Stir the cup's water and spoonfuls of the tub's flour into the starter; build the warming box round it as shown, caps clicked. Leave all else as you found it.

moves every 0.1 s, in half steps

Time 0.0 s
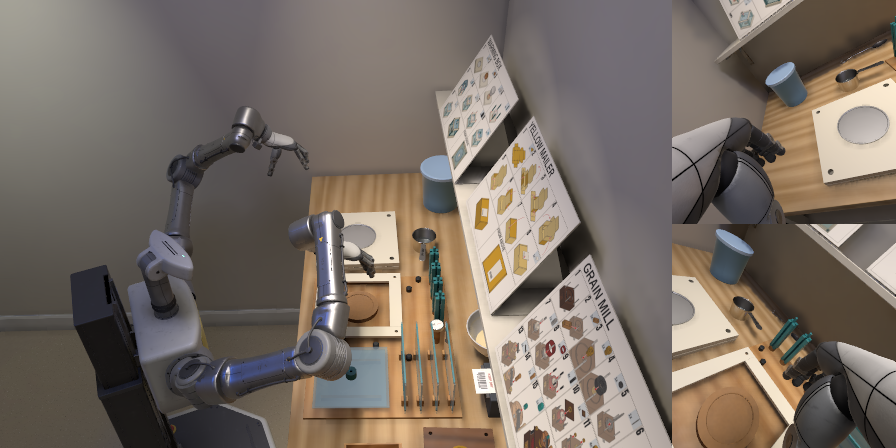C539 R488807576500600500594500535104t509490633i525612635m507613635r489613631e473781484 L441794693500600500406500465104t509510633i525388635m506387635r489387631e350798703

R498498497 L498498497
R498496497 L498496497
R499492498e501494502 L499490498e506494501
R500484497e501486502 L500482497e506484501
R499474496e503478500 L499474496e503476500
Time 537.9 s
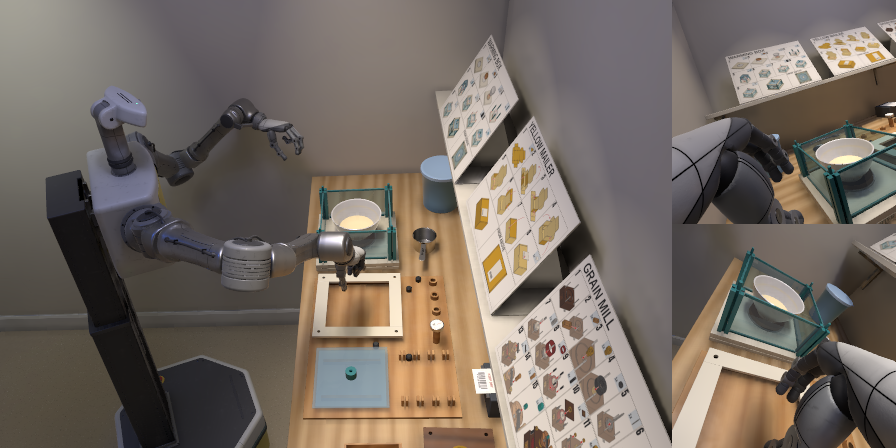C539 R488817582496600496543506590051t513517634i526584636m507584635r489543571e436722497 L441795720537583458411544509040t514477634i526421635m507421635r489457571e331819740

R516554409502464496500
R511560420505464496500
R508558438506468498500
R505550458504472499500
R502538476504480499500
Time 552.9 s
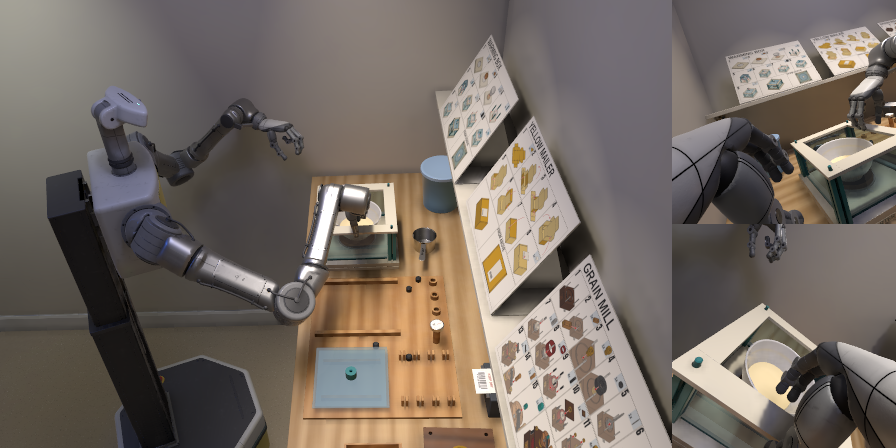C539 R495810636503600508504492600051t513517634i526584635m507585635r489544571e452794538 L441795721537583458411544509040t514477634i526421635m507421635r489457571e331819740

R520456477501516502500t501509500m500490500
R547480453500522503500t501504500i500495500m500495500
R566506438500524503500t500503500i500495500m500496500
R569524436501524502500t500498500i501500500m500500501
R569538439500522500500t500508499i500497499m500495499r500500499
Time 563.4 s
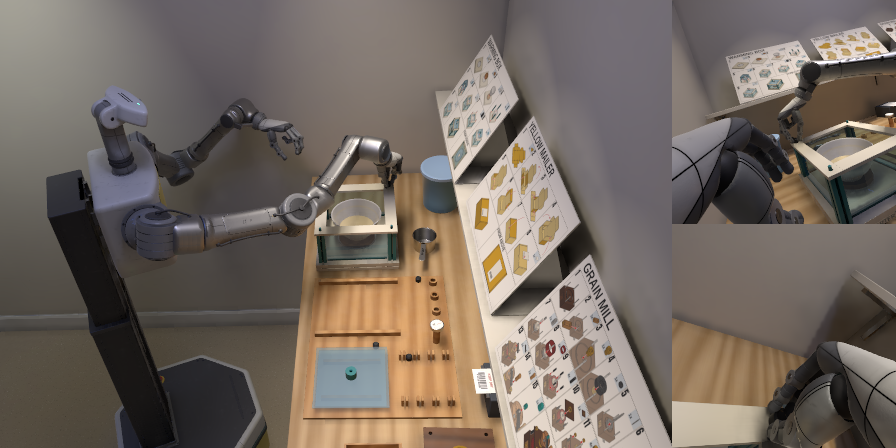C539 R524810692502600505551495586009t516534636i527557636m506560635r489547560e452772603 L441795721537583458411544509040t514477634i526421635m507421635r489457571e331819740

Rt500499500m500501500
Ri500501500m500501500
R498500497t500500499i500501500
Rt500499499i500501500m500501500
Rt499496499i500505500m500505500
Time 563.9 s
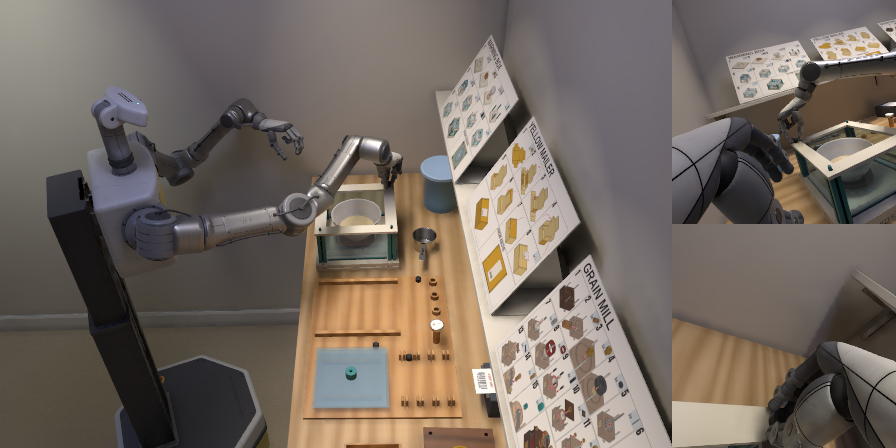C539 R524810692502600505551495586012t515532636i527559636m506562636r489547560e452772603 L441795721537583458411544509040t514477634i526421635m507421635r489457571e331819740

Rt499494499i499512500m500510500r500498505
Rt499493499i499513499m500511499
Ri499511500m500508500r500499506
Rt500499500i500506500r500499506
Rt500501500i500502500r500499505
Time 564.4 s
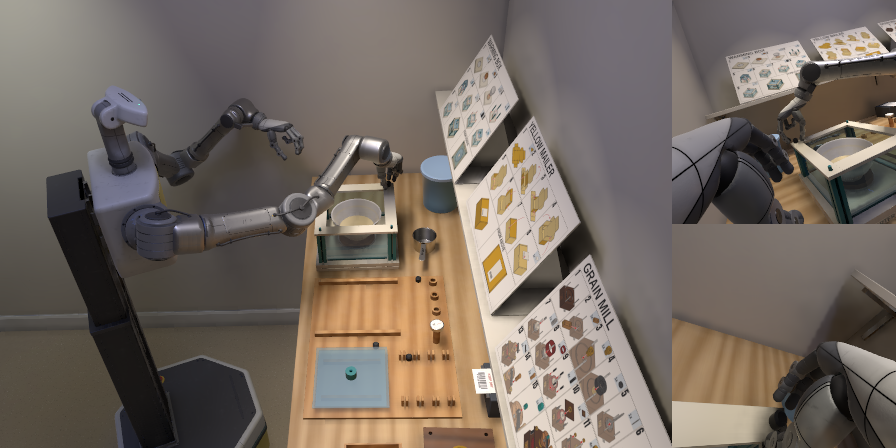C539 R524810692502600505551495586033t514525634i526574636m506574635r489545567e452772603 L441795721537583458411544509040t514477634i526421635m507421635r489457571e331819740

Rt500502500r500499504
Rr500499502
hold
hold
R496478495
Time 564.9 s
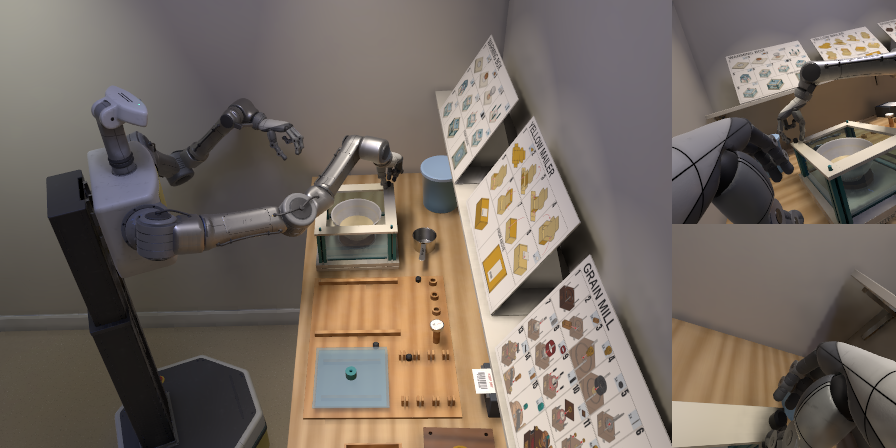C539 R524810692502600505551495586032t515526634i526574636m506574635r489543571e452772603 L441795721537583458411544509040t514477634i526421635m507421635r489457571e331819740

R497458492500502500500
R499438483500504500500
R503428468500508500500
R512442437500514500500e525490450
R518468410500518500500
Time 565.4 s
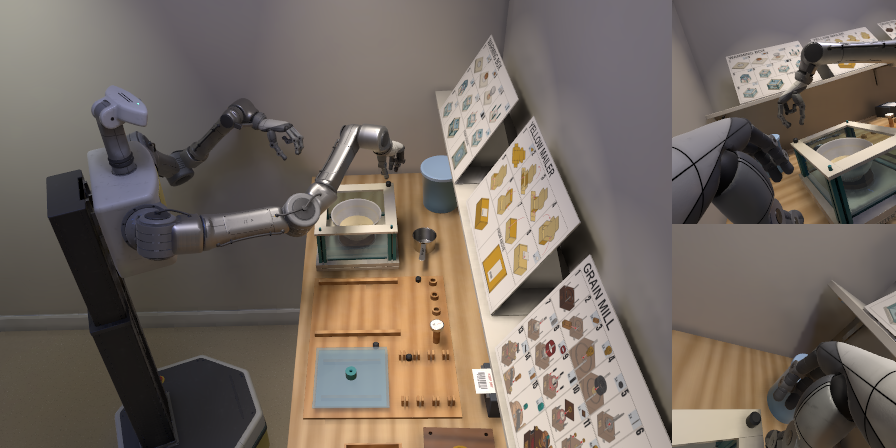C539 R526795685503600505557494582032t515526634i526574636m506575636r489543571e456769595 L441795721537583458411544509040t514477634i526421635m507421635r489457571e331819740

R523496396501518502500
R525516395500518503500
R523532399498518501500
R521538400498518501500
R521542400498516501500
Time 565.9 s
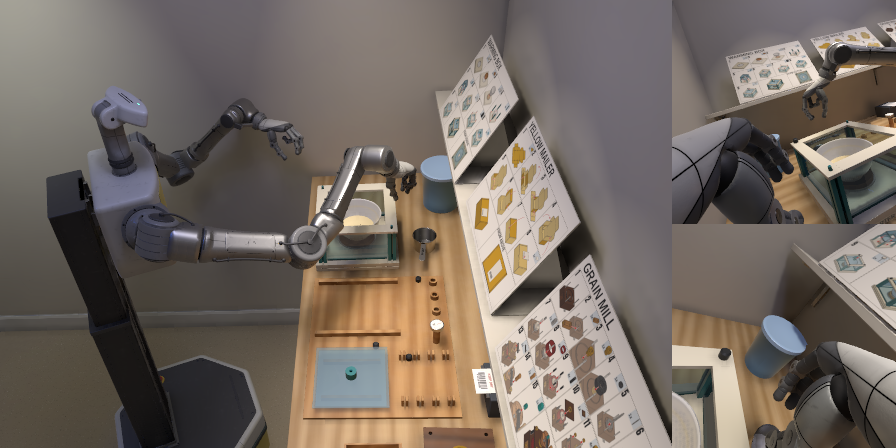C539 R532800657504600504571494571032t515526634i526574636m506575636r489543571e459780573 L441795721537583458411544509040t514477634i526421635m507421635r489457571e331819740

R522546402498516501500
R523550403500516500500
R520554406500516500500
R518560412500516500500
R516564417500516500500
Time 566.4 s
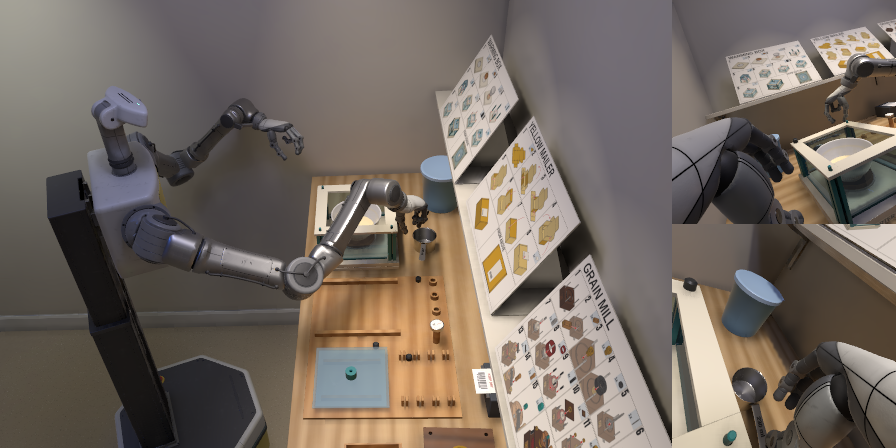C539 R538815632504600504580494559032t515526634i526574636m506575636r489543571e456791555 L441795721537583458411544509040t514477634i526421635m507421635r489457571e331819740

R515572425498514501500
R514578433498512501500
R509576447500510500500
R505564461500508500500
R502546473499506498500e489516493
